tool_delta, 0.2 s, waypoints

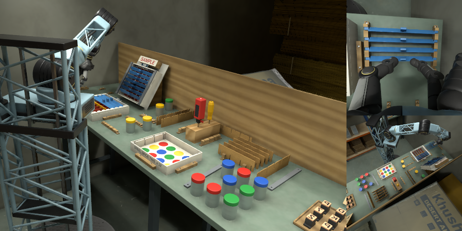R -634 570 1979, -34 92 -19, -62 -7 78, 30, tips 0 -28 176, 30 125 157, 0 26 179, -30 125 157. Base. Camera 672, 2 37 93, 100 -6 0

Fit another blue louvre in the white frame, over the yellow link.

R486499531499499500501t500499500i500501500m500500500r500500500 B501500500
